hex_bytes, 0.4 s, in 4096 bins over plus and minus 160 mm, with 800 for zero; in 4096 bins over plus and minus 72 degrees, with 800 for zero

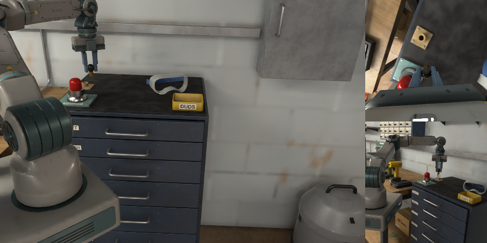R -343 324 1138, 0 100 0, 85 0 52, 24. Base. Camera 425, 1 43 90, 100 -3 0

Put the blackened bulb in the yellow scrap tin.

4F3AC76F8800800800D61800800800
